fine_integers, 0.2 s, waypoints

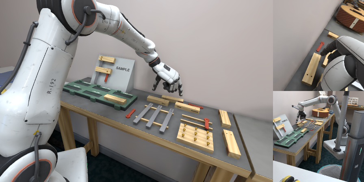R 667 332 69, 18 19 -97, 73 -68 1, 98, tips 21 -15 175, 21 148 176, 9 62 105, -14 57 93, -30 55 85. Base. Camera 216 -267 392, 35 84 -42, 93 -36 6
66740,33192,6937,-27683,-12076,-3680,9816,2102,-1470,17530,2125,14757,17606,889,6194,10543,-1400,5661,9347,-3005,5517,8493,0,0,0

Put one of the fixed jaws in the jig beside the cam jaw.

69700,32019,6088,-27555,-12439,-3342,9837,2129,-1423,17596,2139,14721,17651,911,6151,10569,-1406,5659,9350,-3038,5519,8512,-1,-21,-1
